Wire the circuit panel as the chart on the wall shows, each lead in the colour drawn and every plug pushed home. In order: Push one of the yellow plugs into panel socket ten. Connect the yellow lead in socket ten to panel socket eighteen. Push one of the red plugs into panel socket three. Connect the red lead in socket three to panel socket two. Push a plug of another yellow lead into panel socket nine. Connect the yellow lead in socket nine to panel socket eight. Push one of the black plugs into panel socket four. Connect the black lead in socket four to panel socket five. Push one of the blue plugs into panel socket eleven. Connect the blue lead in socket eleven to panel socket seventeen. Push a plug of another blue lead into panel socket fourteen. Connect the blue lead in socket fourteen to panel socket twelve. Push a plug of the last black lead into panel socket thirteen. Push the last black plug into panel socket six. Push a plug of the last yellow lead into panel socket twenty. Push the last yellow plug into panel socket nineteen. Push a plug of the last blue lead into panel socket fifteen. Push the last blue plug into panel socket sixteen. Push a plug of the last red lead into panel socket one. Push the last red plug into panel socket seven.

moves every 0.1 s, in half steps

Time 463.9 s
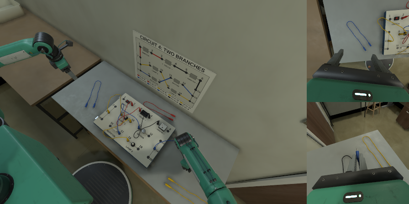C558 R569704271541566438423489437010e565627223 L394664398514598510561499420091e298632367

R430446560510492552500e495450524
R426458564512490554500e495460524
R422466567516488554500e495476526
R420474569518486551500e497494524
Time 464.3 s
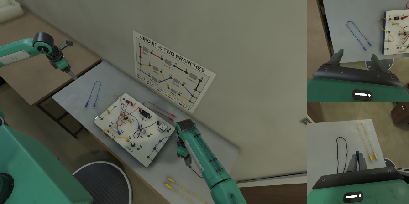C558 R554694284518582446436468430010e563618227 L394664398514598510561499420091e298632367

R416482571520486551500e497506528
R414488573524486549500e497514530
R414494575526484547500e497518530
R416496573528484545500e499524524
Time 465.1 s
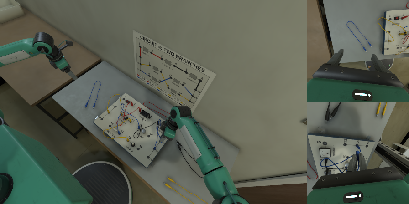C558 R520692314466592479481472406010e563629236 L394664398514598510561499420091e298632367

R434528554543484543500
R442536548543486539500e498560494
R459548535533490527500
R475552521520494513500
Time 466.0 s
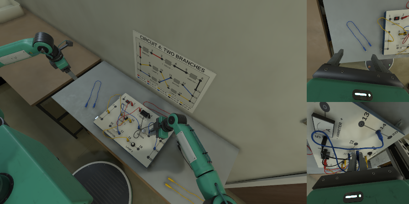C558 R507703325443582501497499400010e562644235 L394664398514598510561499420091e298632367

hold
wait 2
R504510498502500502500
R506518500502500504500
R504522500
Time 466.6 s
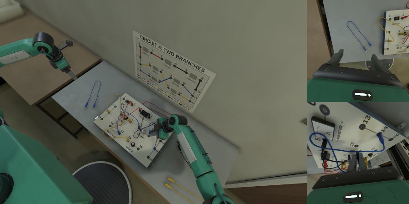C558 R507706326441581502497500400010e562646235 L394664398514598510561499420091e298632367

R502518500
R496512498
R492508498502500500500
R490506498
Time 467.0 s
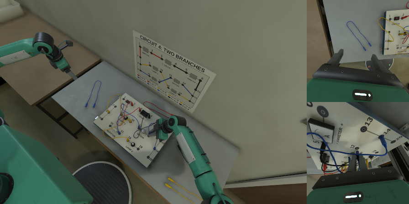C558 R506709326441581502497501400010e561647235 L394664398514598510561499420091e298632367

R492504498
R498504498
R500506498
R502504498
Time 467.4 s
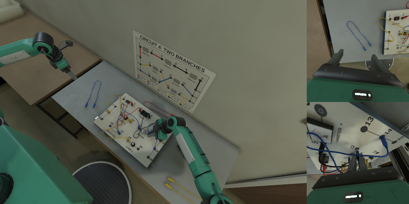C558 R506710326441581502497501400010e561648236 L394664398514598510561499420091e298632367

hold
hold
R500508498500500502500
R500516498500500504500
R500520498
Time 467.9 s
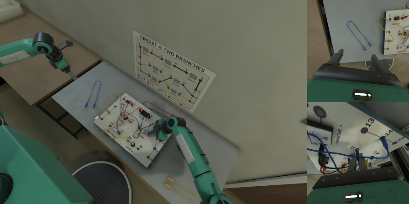C558 R506711326440580502497501400010e561649236 L394664398514598510561499420091e298632367

R500520498e498504506
R498522496
R498520496
R498516496500500496500
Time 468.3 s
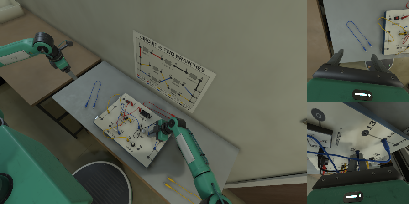C558 R506712326439579503497501400010e561650236 L394664398514598510561499420091e298632367

R498514496
R498506496500500500500
R500500496500500502500
R500498496
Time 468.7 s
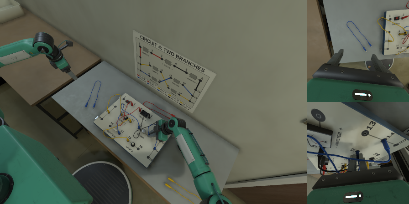C558 R506712326438579503497501400010e561650235 L394664398514598510561499420091e298632367

hold
hold
hold
R502498496500500500512
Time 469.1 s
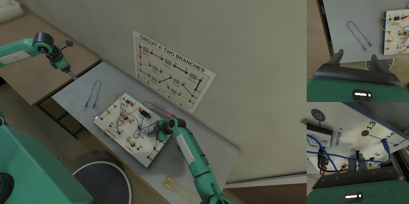C558 R506712326439579503497501400010e561650235 L394664398514598510561499420091e298632367

hold
hold
hold
hold
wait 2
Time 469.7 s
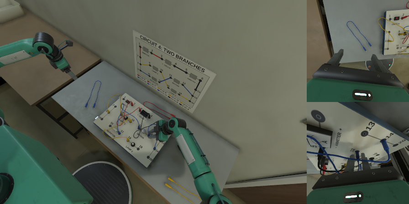C558 R506712326439579503496501400022e561650235 L394664398514598510561499420091e298632367

R516476497
R532448497502500500500
R544418497508496498500e509464482
R542402495516492495500e511456472
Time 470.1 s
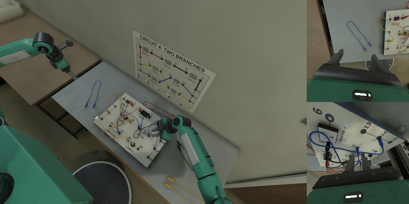C558 R512703326439579504498504400022e562645232 L394664398514598510561499420091e298632367

R530406497532484489500e509464468
R518422499546476484523e509472456
R512440500549472480500
R512452498551472476500
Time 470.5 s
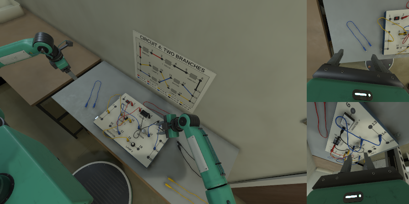C558 R517686326446582519514531406045e564639223 L394664398515598510561499420091e298633367

R516466493549472474500
R522478489549472472500
R528490487547472468500
R534500485545472464500e496502442
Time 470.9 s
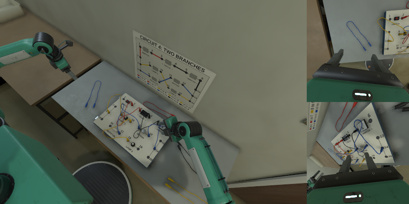C558 R521681324458582539541555428045e564639212 L394664398515598510561499420091e298633367

R537510483543472463500e494504440
R541516479541472461500e492504436
R547526474539474459500
R551532474539474457500
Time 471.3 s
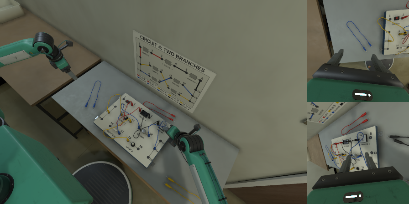C558 R530685320472578556570557457045e562640197 L394664398514598510561499420091e298633367

R553540472535476457500
R553544472533476455500
R553546472530478451500
R549548472528480449500
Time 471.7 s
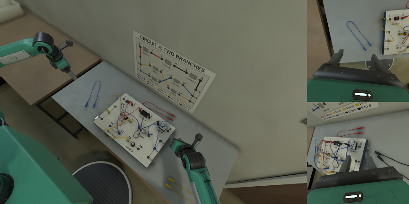C558 R542694315486570570592536483045e559642184 L394664398514598510561499420091e298633367

R545552474526482449500
R543558477524484449500
R537558479517488461500
R527552483509492476500
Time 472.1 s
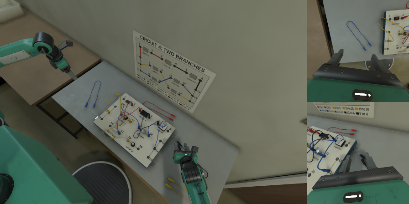C558 R551706310499560580600505497045e556644178 L394664398514598510561499420091e299633367

R516530489
R504510496502500498500
hold
hold
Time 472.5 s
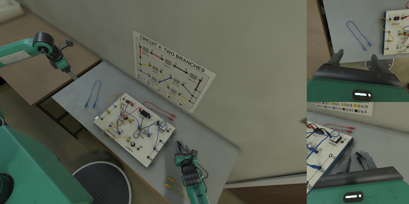C558 R553710309501558581600500499045e556645177 L394664398514598510561500420091e299633367

hold
hold
hold
R498498500
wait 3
R498502498500496500475
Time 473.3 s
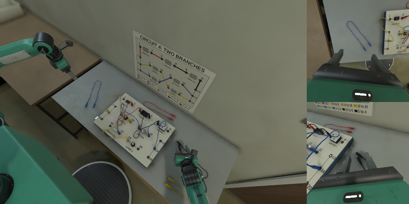C558 R553710309501558581600500499045e556645177 L394664398514598510561500420091e299633367

R498504498500494500500
R498506500502492500500
R492508504502492502500e511482522
R490508504502490502500e517460531
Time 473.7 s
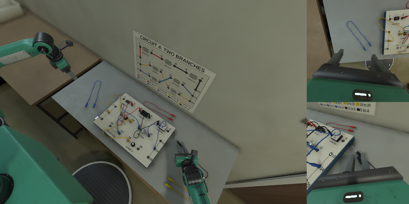C558 R552712310496558582600501504020e557643179 L394664398514598510561500420091e299633367

R498504500502492500500e519444533
R498506498502492500500e519440541 Le502498504
R492508500502490502500
R500506496502490500500
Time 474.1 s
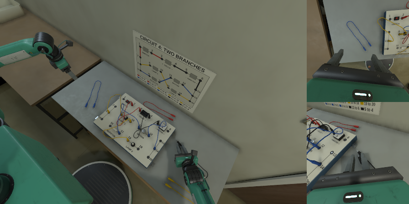C558 R551713310490556582599501511020e561630188 L394664398514598510561500420091e298632367

R510502492500492498500e510442546
R506504492500492498500e503482518
R500508494500490500500e502502510
R498508496502490500500e502504510
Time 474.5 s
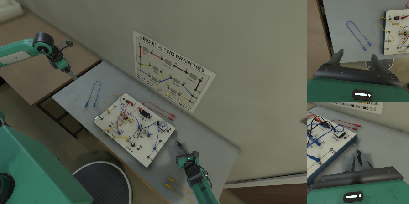C558 R553715309486556582599500517020e562624193 L394664398514598510561499420091e298633367

R498504498502490500500e505494520
R498512498504484502500e505500524
R496518500506474502500e507506532
R496530496504474502500e507518532
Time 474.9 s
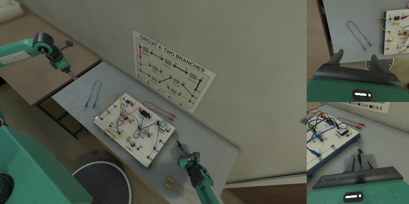C558 R553717309475553581596500529020e563624197 L394664398514598510561500420091e298632367

R498526498504486500500e505524516
R498526496502496500500e502530504
R498518496e502526502
R498510498e500514504
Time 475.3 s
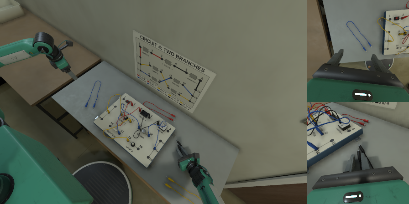C558 R552722309470551580593500536020e563629199 L394664398514598510561500420091e298632367

R500508498500500500481e502510506
hold
hold
hold
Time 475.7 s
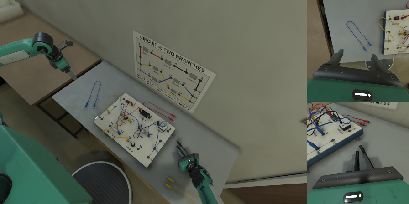C558 R552722309469550581593500536010e563629198 L394664398515598510561499420091e298631367

hold
hold
R498474498e498488488 Le502500504
R494440498500500498500e493474470
R488404500504496494500e489460456
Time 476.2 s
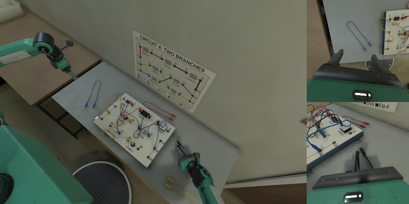C558 R552717309469551580593500536010e562627195 L394664398514598510561500420091e298632367

R484392501504490486500e487452458
R482398505505484474500e489448474
R484418507507480462500e489458480 Le506502502
R484434505507476456500e489468484
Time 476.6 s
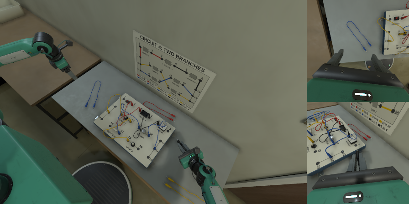C558 R548697310471553579588481545010e560617188 L394664398515598511561500420091e298631367

R482444503506472454500e492478486
R480448505506468452500e494476496
R478456505506466448500e496478498
R478460505506466448500e496478504
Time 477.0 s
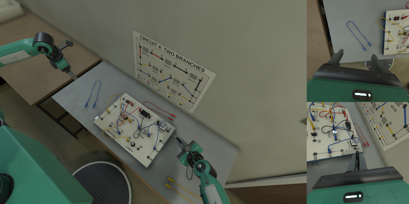C558 R544686311474560576564452560010e558612186 L394664398514598510561500420091e298632367

R478466505506466448500e498484506
R476472505504462448500e502498504
R476480505504462450500e504508506
R478484505504462452500e504516510
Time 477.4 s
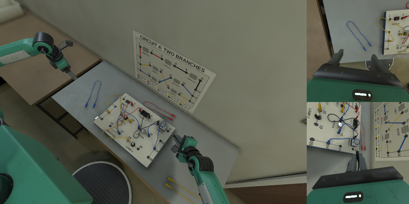C558 R540680313478566572524433570010e558611186 L394664398514598510561500420091e298632367

R476486507502460452500e508520508
R476490505502460452500e508524512
R474492505502458452500e509524518
R474496505500458452500e509518524
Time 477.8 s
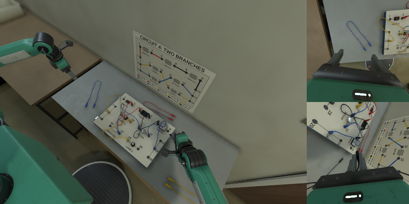C558 R535678314482572567479431569010e559615188 L394664398514598510561500420091e298632367

R478498507500458454500
R478502505501456456500
R480506505499456456500
R482508505499456456500
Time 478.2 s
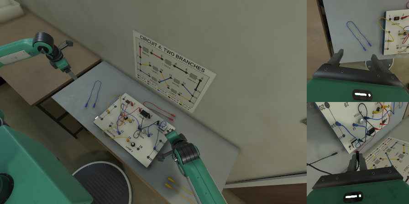C558 R530679316487577562437445555010e561614194 L394664398514598510561500420091e298632367

R482512503497454458500
R482518503497454458500e507500536
R484524503497454460500
R486530502495452460500
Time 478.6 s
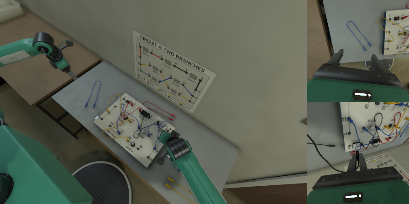C558 R527683317491582557409470530010e562614201 L394664398514598510561500420091e298632367

R488536502495452460500
R488550502495454462500
R490564500493456466500
R492570498495472480500e504512548
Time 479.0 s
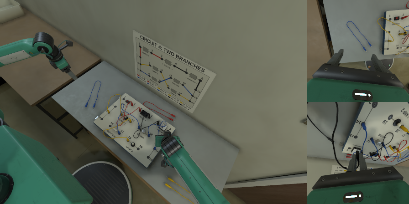C558 R524694318496586551400498497010e563613210 L394664398514598510561500420091e298632367

R496564498
R498538498
R500512496500500500500
hold
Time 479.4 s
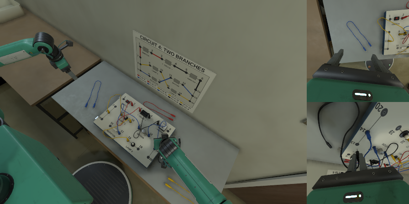C558 R524703318496587550400500493010e564616214 L394664398514598510561500420091e298632367

R498498498
hold
hold
hold
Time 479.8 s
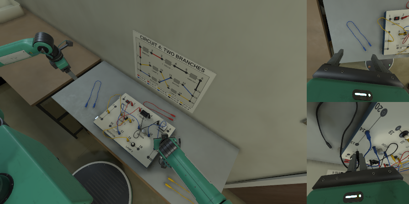C558 R524703318496587550400500493010e564616214 L394664398514598510561499420091e298632367

hold
hold
hold
hold
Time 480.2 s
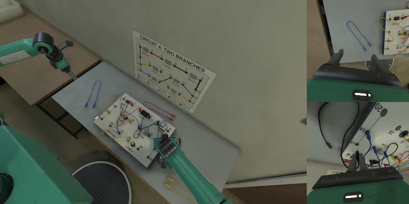C558 R524703318496587550400500493010e564616214 L394664398514598510561499420091e298632367

hold
hold
R500510496502500500500
R498522494
